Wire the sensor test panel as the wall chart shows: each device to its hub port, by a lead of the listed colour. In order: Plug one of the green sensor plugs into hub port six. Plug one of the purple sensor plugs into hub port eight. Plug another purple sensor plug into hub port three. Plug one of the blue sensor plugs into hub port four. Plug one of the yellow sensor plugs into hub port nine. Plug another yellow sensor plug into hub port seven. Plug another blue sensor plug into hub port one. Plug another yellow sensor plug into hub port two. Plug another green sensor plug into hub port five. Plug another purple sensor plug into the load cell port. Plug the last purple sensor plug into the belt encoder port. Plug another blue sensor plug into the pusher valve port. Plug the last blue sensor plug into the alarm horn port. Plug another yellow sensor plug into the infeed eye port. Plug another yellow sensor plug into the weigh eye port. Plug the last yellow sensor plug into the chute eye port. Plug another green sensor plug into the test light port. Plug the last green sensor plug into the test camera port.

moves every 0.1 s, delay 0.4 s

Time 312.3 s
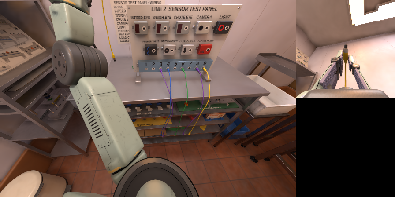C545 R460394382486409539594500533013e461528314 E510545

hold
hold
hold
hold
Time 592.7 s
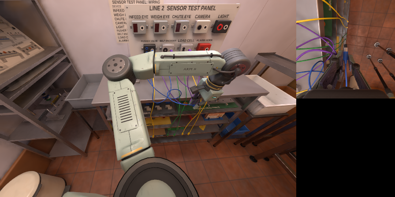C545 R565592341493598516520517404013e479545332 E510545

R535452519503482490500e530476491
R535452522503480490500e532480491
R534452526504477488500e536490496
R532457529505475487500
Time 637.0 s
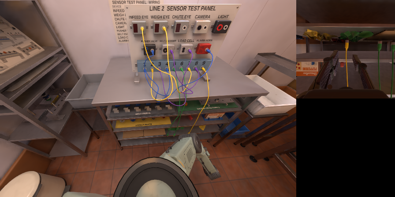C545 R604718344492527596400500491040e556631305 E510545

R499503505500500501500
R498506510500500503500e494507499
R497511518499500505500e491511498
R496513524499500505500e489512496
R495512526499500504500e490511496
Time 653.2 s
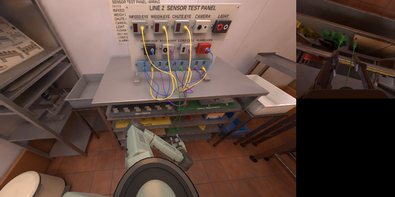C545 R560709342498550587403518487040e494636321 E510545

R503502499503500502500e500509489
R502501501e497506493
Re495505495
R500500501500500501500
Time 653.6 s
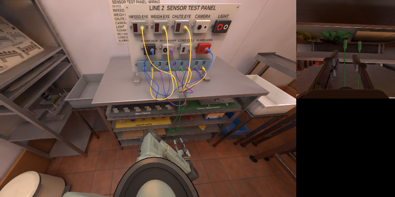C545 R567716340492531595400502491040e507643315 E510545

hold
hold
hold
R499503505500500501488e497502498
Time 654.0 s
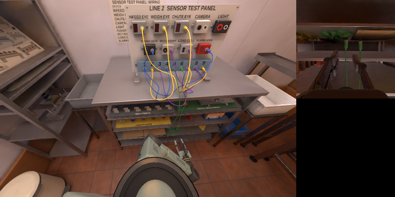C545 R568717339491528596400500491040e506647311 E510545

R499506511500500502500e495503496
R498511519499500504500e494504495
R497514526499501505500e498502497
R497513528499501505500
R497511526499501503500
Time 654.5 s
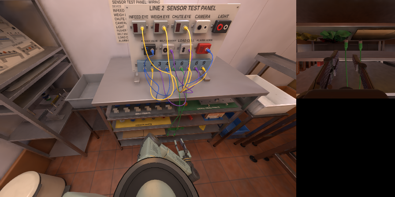C545 R568717341491528596400499491036e505648310 E510545

R498509523
R498506521
R499504514500500500500
R499503509
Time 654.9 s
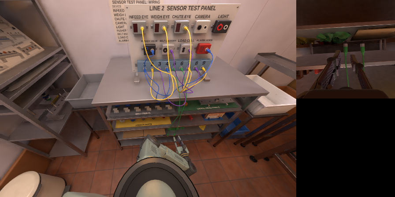C545 R567722350489528595401493491028e505648309 E510545

R499502504
R499500503
hold
hold
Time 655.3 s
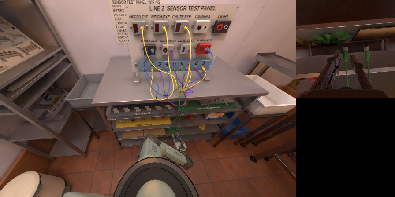C545 R566725358489528595401491491028e506647310 E510545

hold
R500502501499500500500
R500504502499500499472
R500503502
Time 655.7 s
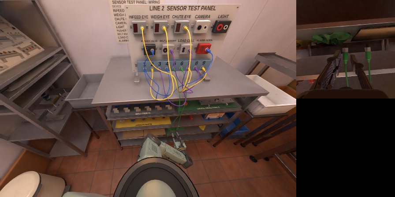C545 R566725360489528595401491491028e506647310 E510545

R500502501
hold
hold
hold
hold
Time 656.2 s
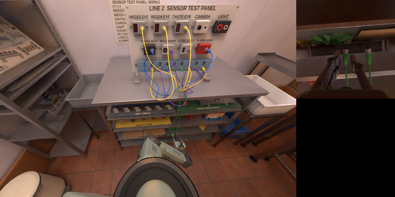C545 R566726360490529595401492491024e506647310 E510545

hold
hold
hold
R505493492501500497500
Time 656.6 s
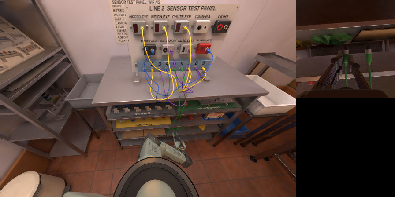C545 R566727361490529595401492491013e506647310 E510545

R513485483502500493500
R523473475503500487500
R531462471505500482500
R534454472505501478500
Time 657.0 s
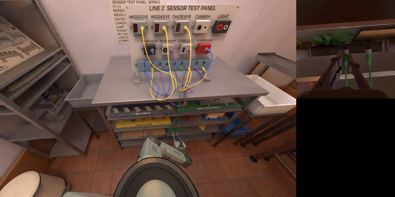C545 R566726359490529595401494491013e506647310 E510545

R534450477505502476500e497502498
R534446483504502476500e491507491
R531444487504502477500e490510487
R529441491504503477500e494505493
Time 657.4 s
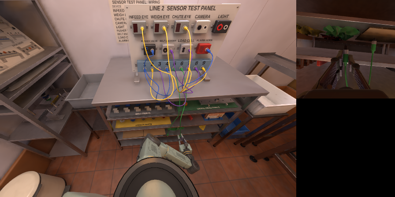C545 R577712348497526597402517492013e506647310 E510545

R526441495503503478500
R525439497502503479500
R524437498502502479500
R522437500502502480500
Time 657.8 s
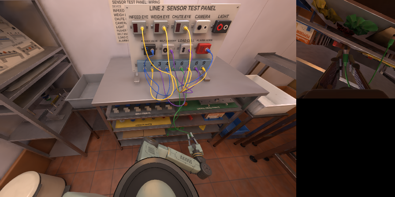C545 R590689342508521597413549496013e502650307 E510545

R520438501501502482500
R518436503501502482500e510499501
R516437503500501483500e511506493
R515437504500501483500e515503495
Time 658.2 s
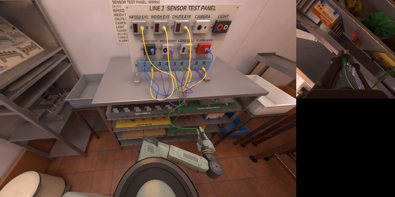C545 R600664341516516597431572499013e504648309 E510545

R514436505500501484500
R512437506500501485500
R511435507499500485500
R509437506499500485500e527482516
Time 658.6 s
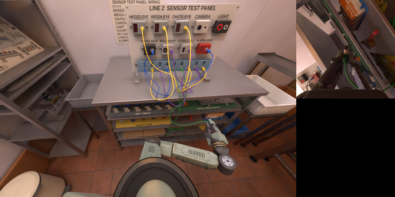C545 R606640342520513597448585499013e507649308 E510545

R509435507499500486500
R507436508499500486500
R507436508498499486500
R505436509497499486500
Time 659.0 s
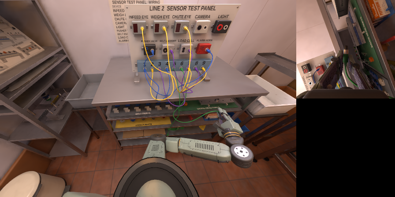C545 R611611345523510597470595497013e520644313 E510545

R504436509497499487500e529464516
R503436510497499487500e528461515
R503437509497499487500e528461512
R502436511496498487500e528459510
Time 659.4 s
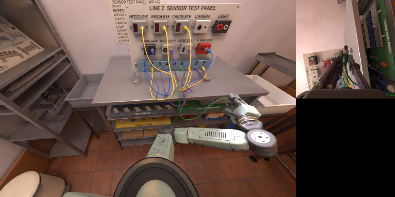C545 R614584349524509597490599493013e533632319 E510545

R500437511495498487500
R499436512495498486500
R499436512495498485500
R498437512494497485500
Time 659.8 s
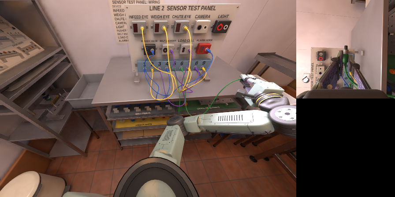C545 R615561352524510597506599489013e542620324 E510545

R496438513493497485500
R495437514492497484500
R494437516491496482500
R494440517489495480500
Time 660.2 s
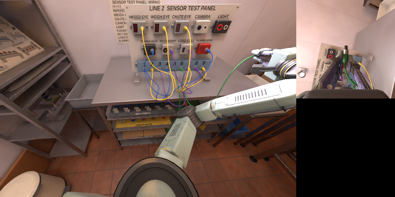C545 R615535358523513596526595481013e553602326 E510545

R492442519487494478500
R490445521484494475500
R489453521482494473500
R490466522480493472500
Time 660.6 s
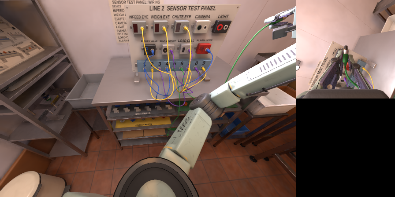C545 R613506365521523595552580469013e564574322 E510545

R491478521479492472500
R493492520478493473500
R493503519476493473500
R494514519475493473500
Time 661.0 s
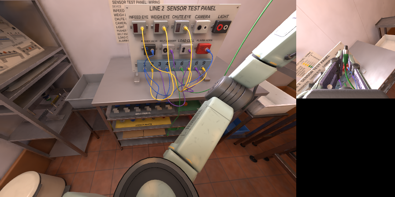C545 R609488372524537590576550459013e566554315 E510545

R496523519474493473500
R498531518474494474500
R499538517473494474500
R500545517472495474500
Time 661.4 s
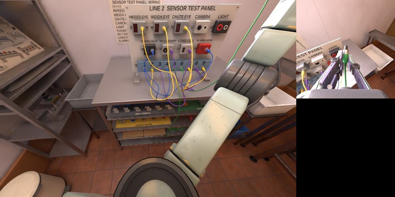C545 R606486380534555576591502458013e563537309 E510545

R501549517472496475500
R502551517473497477500
R503550517475498480500
R503537514483499486500
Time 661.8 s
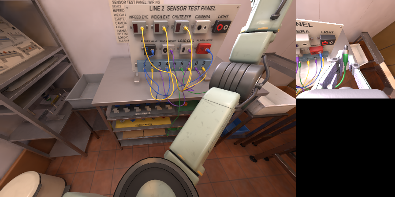C545 R605499387551565557585455474013e561539312 E510545

R502523512490500491500
R501511507495500496500
R500505504497500498500
R500502501
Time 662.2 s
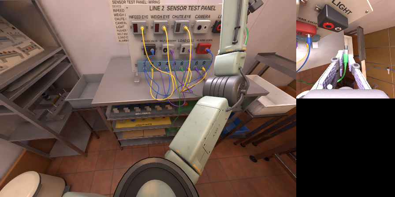C545 R606520394570562535567425500013e563552317 E510545

hold
hold
hold
R499500505
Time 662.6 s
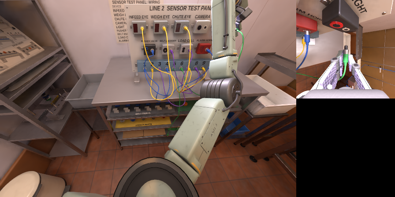C545 R607524397574560530561421505013e563555318 E510545

R498499511
R497499518
R497498521
R498499518
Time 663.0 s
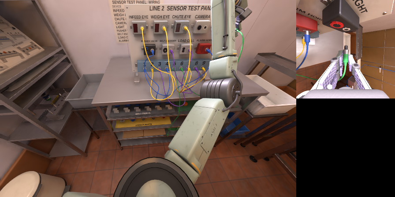C545 R607524397574560530562421505013e563555318 E510545

R498499513
R499500508
R500500505
R500500502
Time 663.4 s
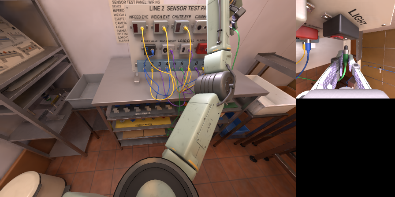C545 R606524404574560530562422505013e558552321 E510545

hold
hold
R500500503
R500500507
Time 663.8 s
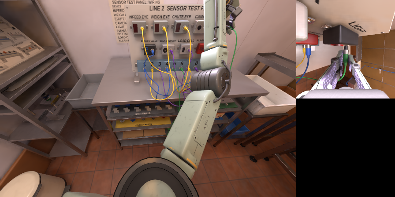C545 R606524407574560530562421505013e554549323 E510545

R499500510
R498499510
R498499508
hold
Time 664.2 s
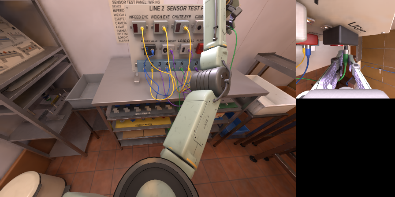C545 R606524408574560530562422505013e554549323 E510545

hold
R499499502
R499499498
R499499497
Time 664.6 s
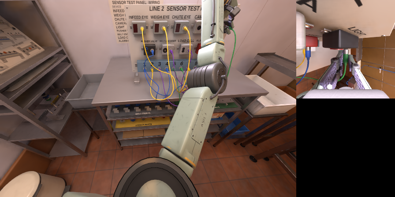C545 R606524410574561529562422506013e551546325 E510545

hold
hold
hold
R498499497
R499498493
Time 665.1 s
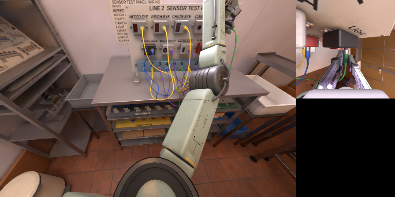C545 R606524409574560530562421505013e553548324 E510545

R499498488
R499498484
R501500483
R502500483500500500500
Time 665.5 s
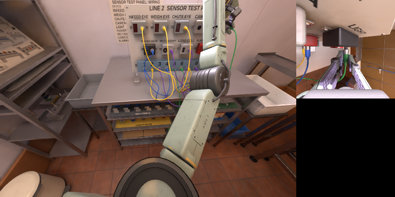C545 R606524408574560530562421505013e553549323 E510545

R501500487
R501500492
R500500496
R500500498
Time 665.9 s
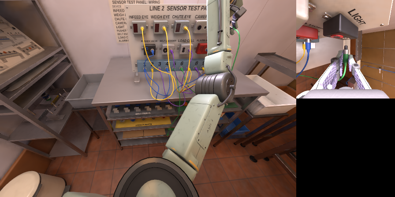C545 R606523401574559531561421505013e560553320 E510545

hold
hold
hold
R501500505
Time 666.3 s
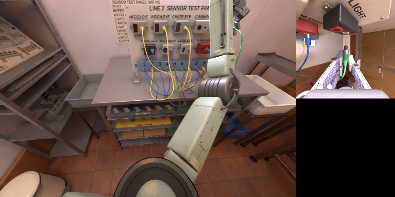C545 R606523399574560531561421505013e562555320 E510545

R501500510501499500500
R501501516502498500500
R500501520502498500500
R500501518
R499500512
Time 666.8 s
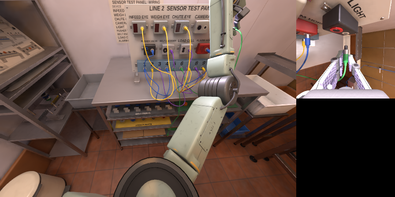C545 R606523400574560531561421505013e561554320 E510545

R500499507
R500500505
hold
hold
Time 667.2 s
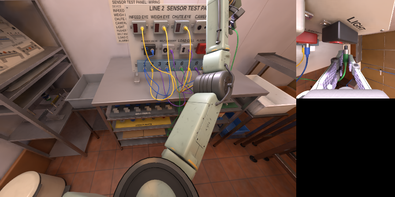C545 R606524407573559533561421505013e556551322 E510545

hold
hold
R500498504
R500498508
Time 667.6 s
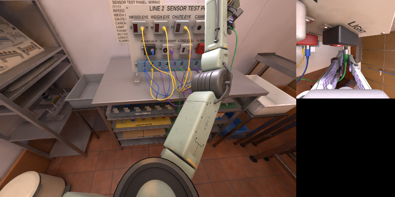C545 R606524408573560533562422505013e555550323 E510545

R500498510
R500499511
R500499510502499499500
hold
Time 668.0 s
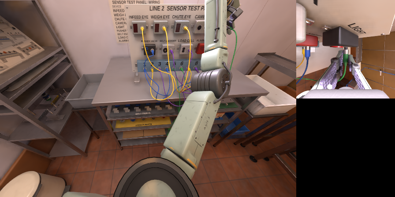C545 R606524409573560533562422505013e555550323 E510545

hold
hold
R501499502
R501499498
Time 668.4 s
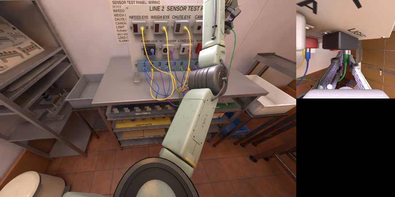C545 R606524411573560532562422506013e552548324 E510545

hold
R500498498
hold
hold
R500498499
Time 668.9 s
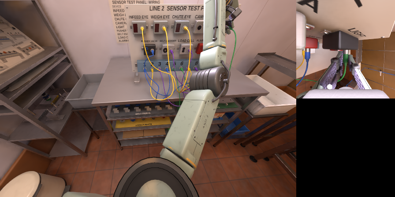C545 R606524410573559534561421505013e554550323 E510545

R500498500500500500516
hold
R500499500
hold
R499500499
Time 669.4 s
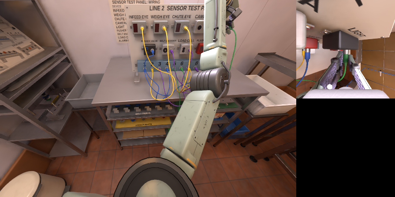C545 R606524410573559534561421505013e554550324 E510545

R492494492
R485487483
R482484471e515503490
R483485466
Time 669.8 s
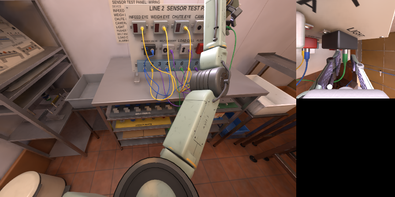C545 R606524410573559534561421505029e554549324 E510545

R489491476
R496497491
hold
hold
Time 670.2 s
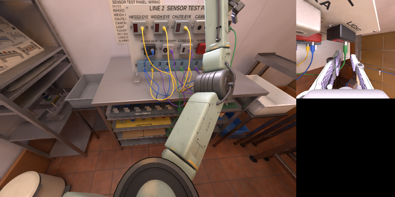C545 R600519402573559534561421505029e557550322 E510545

R499500496502496500511
R499501490504492500500
R499502482506486499500
R497503476507481498500
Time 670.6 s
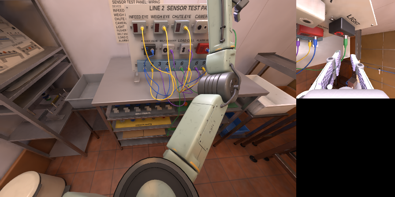C545 R599517397573559534561421505029e560551320 E510545

R494504472507479496500
R492504469506478494500
R488505467505479492500
R485506466504479490500
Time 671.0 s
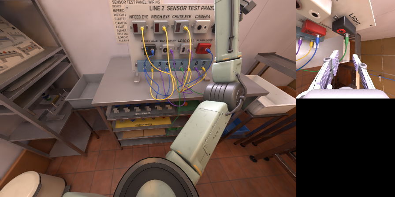C545 R598518392568556548559420509040e566558316 E510545

R481508466502480488500e528525458
R477511463500481486500e534516442
R472514461496482485500e531506438
R466519462492482485500e525499438
